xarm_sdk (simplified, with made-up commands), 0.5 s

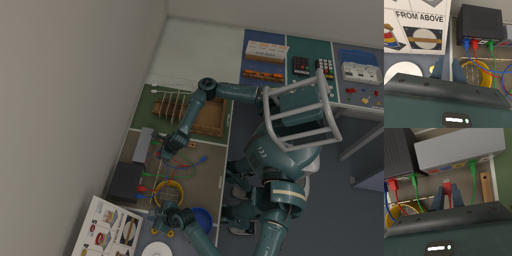R 534 19 89, 45 -2 -89, -2 -100 1, 19. L 501 303 131, 63 -12 -76, -20 -98 0, 22. Base. Camera 354 508 1221, 4 -50 -87, -99 -15 4
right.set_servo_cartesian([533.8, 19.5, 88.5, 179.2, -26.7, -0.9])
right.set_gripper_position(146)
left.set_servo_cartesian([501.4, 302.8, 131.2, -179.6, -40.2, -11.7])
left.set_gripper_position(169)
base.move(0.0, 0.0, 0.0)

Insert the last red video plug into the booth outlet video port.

right.set_servo_cartesian([535.1, 50.1, 77.9, 179.7, -29.7, -1.8])
right.set_gripper_position(0)
left.set_servo_cartesian([501.4, 302.9, 131.3, -179.7, -40.2, -11.7])
base.move(0.1, 0.0, 0.0)
